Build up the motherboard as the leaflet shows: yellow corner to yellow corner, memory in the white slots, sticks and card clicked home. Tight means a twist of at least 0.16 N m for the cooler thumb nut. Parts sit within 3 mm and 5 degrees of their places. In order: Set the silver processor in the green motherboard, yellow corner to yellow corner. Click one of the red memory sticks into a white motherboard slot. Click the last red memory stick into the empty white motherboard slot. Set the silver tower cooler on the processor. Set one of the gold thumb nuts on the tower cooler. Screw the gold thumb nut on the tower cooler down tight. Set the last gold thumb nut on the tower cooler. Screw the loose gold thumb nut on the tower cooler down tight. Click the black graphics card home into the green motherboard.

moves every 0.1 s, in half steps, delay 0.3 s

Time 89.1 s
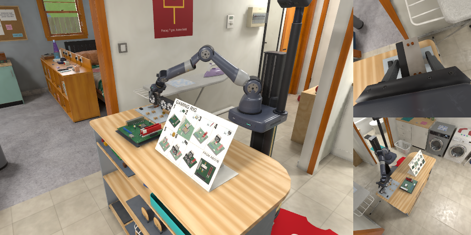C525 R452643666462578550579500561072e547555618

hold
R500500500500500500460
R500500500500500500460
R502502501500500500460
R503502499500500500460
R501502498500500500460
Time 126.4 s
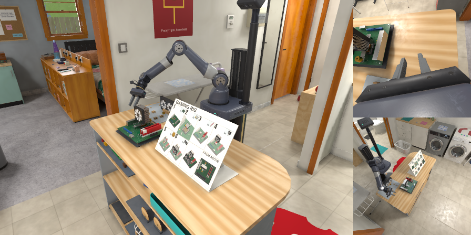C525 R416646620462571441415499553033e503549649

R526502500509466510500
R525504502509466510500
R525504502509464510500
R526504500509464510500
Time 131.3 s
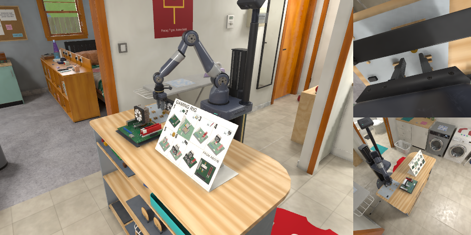C525 R467656627503600503565500424038e521533635

R502530501
R500520500
R500512500
hold
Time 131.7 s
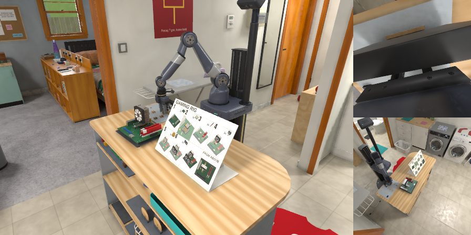C525 R471662627503600503565500424038e518535634

hold
R500500500500500500494
hold
hold
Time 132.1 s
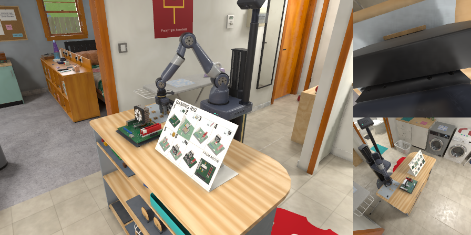C525 R471665627503600503565500424038e517536634

R500502500500500500494
hold
R502502501500500500494
hold
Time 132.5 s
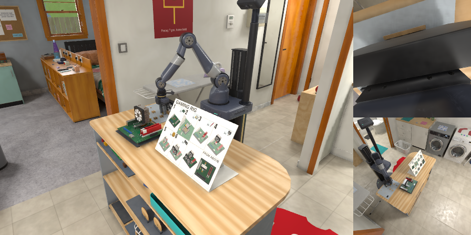C525 R471664627503600503565500424032e517536634

R500502500500500500494
R500502500
hold
hold
hold
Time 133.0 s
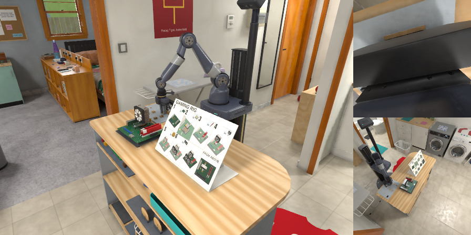C525 R471665627503600503565500424022e517536634

R500490500
R500474500
R500448500
R502428501
R502418501
R500416500
R500414500
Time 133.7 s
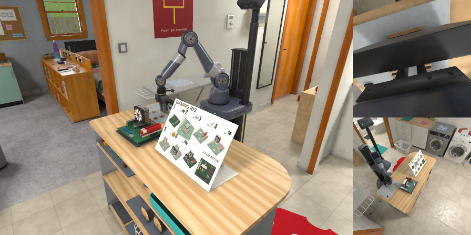C525 R471658627503600503565500424022e521533634

R501414498
R495414491
R488418478500498500500
R476432458
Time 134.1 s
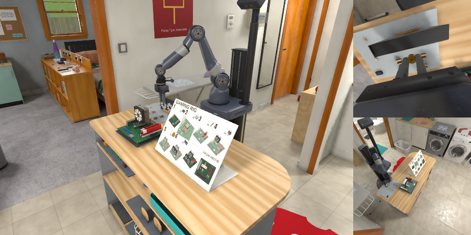C525 R471639627503600503565500424022e532525636

R465448438
R454470423
R448488411
R447500409
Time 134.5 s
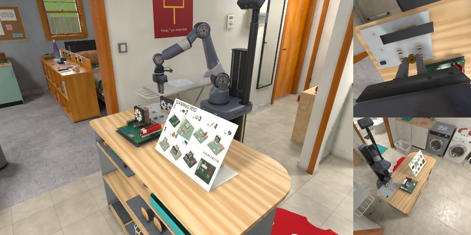C525 R469623623503600503566500425022e539522636

R448502407
R449502409
R447502409
R446504411
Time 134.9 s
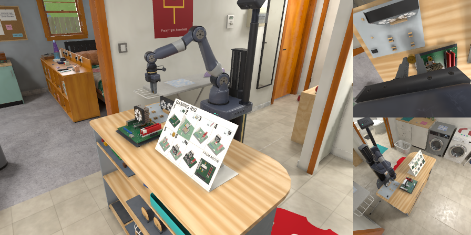C525 R459617606503600503566500425022e530527628

R445504408
R447506409
R448512411
R454532423
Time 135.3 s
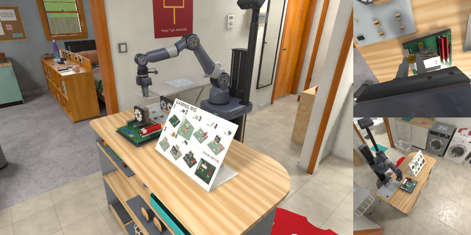C525 R446617583503600503566500424022e519539617

R462552435
R475568457
R486574477
R493560491
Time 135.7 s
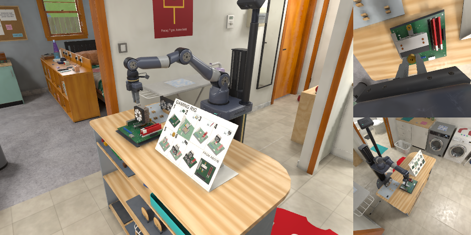C525 R435621564503600503565500424022e507560604

R499538497
R502518501
hold
hold
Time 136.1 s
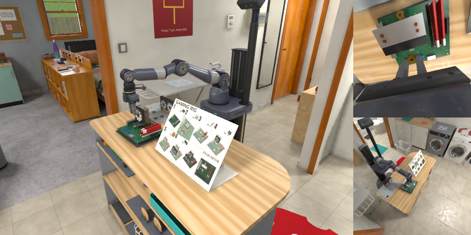C525 R431635557503600503565500424022e502574599

R499500502
hold
hold
hold
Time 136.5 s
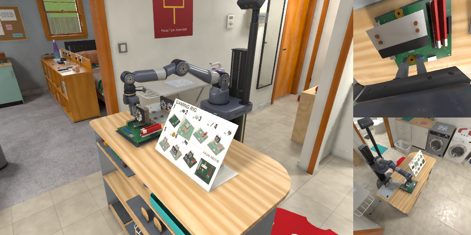C525 R431637557503600503565500424022e502573599

R501506503
R501512503
R499520502498500499500
R498526504
R498534506
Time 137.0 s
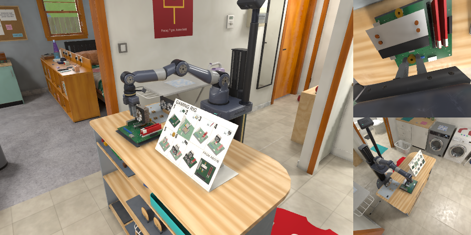C525 R431638558503600503565500424022e502574599

R498538504
R499546502
R499546502500500500500
R501534503
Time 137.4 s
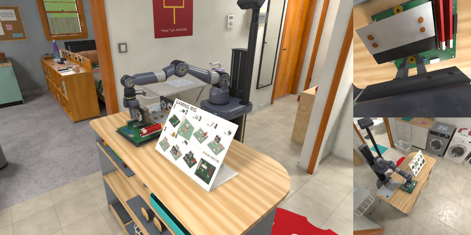C525 R431644558503600502565500424022e501575600

R501518503
R502506501
R500506500
R500508500
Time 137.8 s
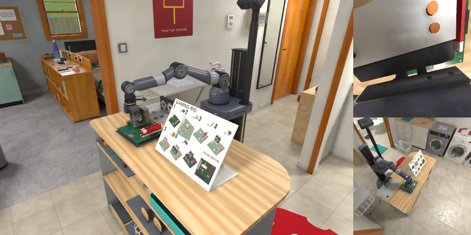C525 R430652559504600502565499424022e500578599

R502508501
hold
hold
hold
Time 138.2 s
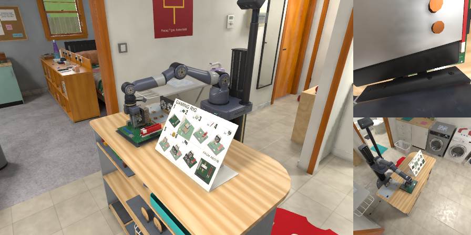C525 R430653558503600502565499424022e500578599

hold
R502504501500504500500
R502506501500508500500
R502504501500514500500
R502502501498518499500
R501498503500514500500
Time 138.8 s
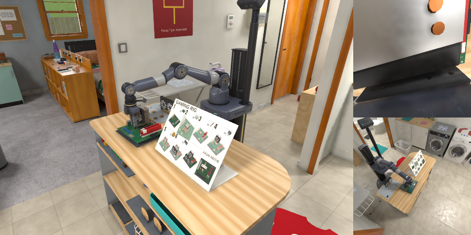C525 R431654558503600502565499424022e500578599

R501494503
R502492501
hold
hold
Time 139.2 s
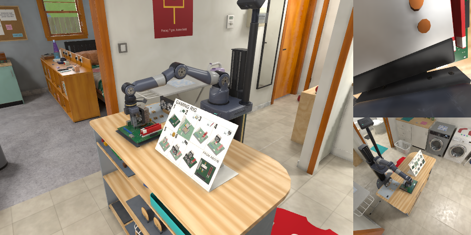C525 R431654558503600502556499417022e500578599

R502492501498500499510
R502492501498500499505
hold
hold
hold
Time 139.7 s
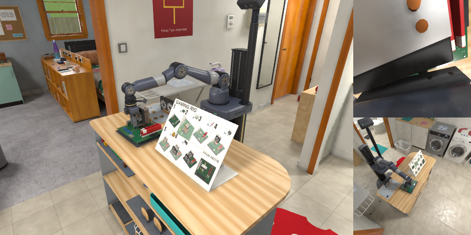C525 R431653558504600501556499417027e500578600

hold
R507510505502486501500
R511518511502476501500
R505514513499482502500
R495506511
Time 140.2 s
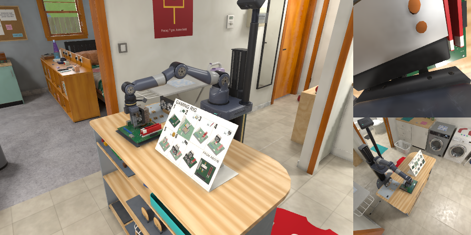C525 R431653558504600501557499418027e500578600

R479500493
R470500479
R483500478
R507502483
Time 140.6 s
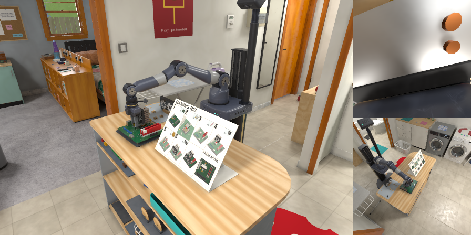C525 R432655560503600502566499425027e501575600

R525500502
R530500521
R520500525
R497500518
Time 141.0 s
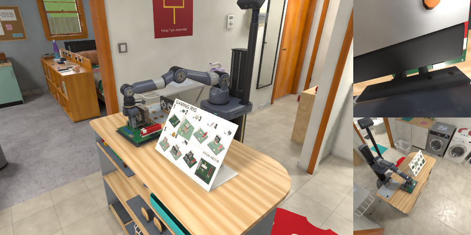C525 R429655556502600502565500424027e499584598

R476500501
R469502481
R483502478
R507502483
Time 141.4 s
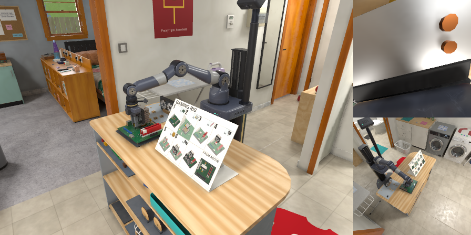C525 R431655560503600502566499424027e501575600

R526500500500500500500
R530500521
R522502526
R499500519
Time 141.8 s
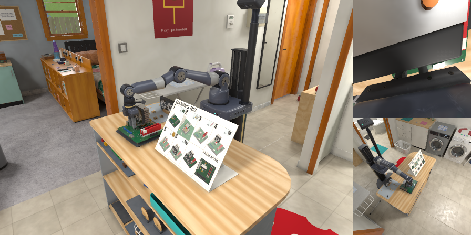C525 R429655556502600502565500424027e499584598

R476500501
R469502481
R483502478
R505502483
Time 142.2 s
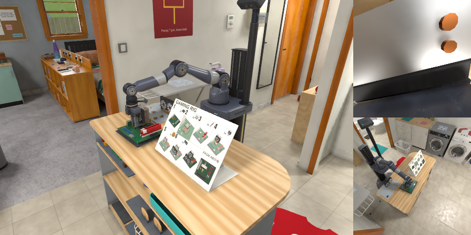C525 R431655560503600502566499424027e501575600

R525500502
R532502522
R522500526
R497500518
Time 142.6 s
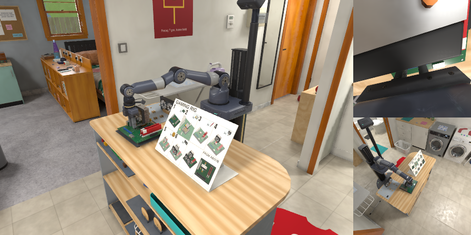C525 R429655556503600502565500424027e499585598

R474500500
R469502481
R483502478
R507502483
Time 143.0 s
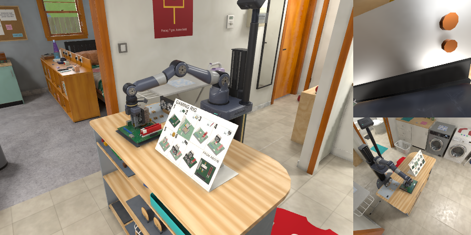C525 R431655560503600502565499424027e501575600

R526502500
R530502521
R522500526
R500500522
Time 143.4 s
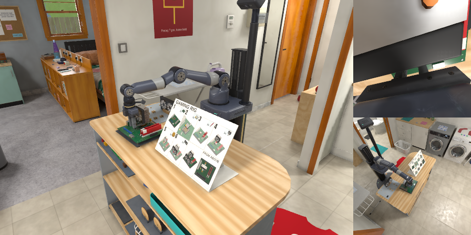C525 R429655556503600502565499424027e499585598

R476500501
R469502481
R483502478
R505502483
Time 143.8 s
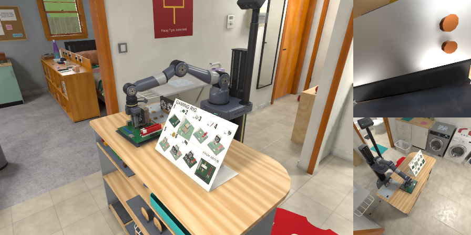C525 R431655560503600502566499424027e501575600

R526500500
R532502522
R522500526
R498500521
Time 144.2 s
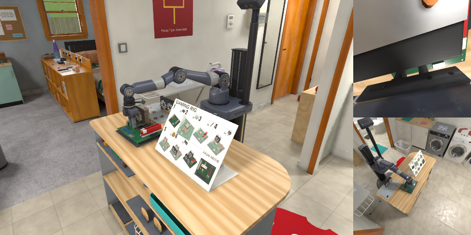C525 R429655556503600502565500424027e499585598

R476500501
R469502481
R481502477
R505502483
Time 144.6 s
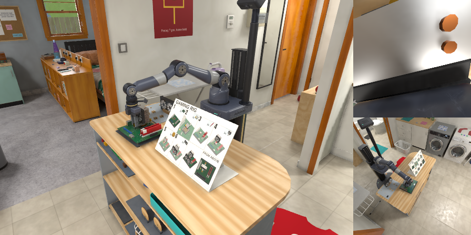C525 R432655560503600502566499424028e501575600

R526502500
R532500522
R521500528
R499500519
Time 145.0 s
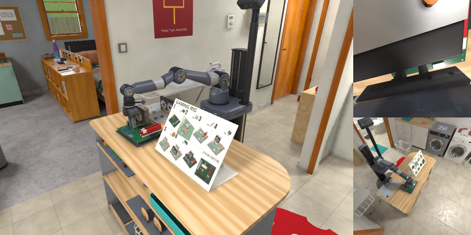C525 R429655556503600502565500424027e499585598

R477500499
R469502481
R483502478
R507502483
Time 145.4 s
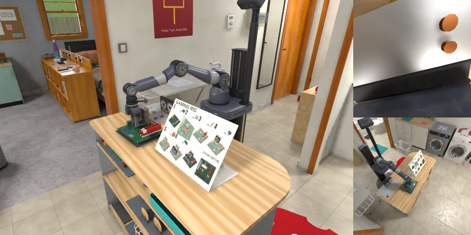C525 R431655560503600502566499424027e501575600

R526500500
R530502521
R522502526
R502500522
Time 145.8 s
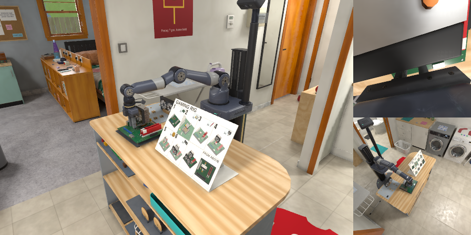C525 R429655556503600502565500424027e499584598

R494500515
hold
hold
R480500492
